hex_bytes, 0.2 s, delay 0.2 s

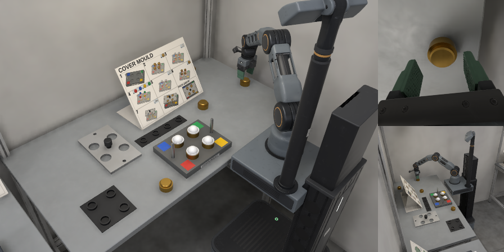R 305 1022 1617, -1 100 1, 72 1 69, 66. Base. Camera 1967, 0 65 76, 100 -1 0

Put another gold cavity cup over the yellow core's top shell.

8008008008008008004B9800800800
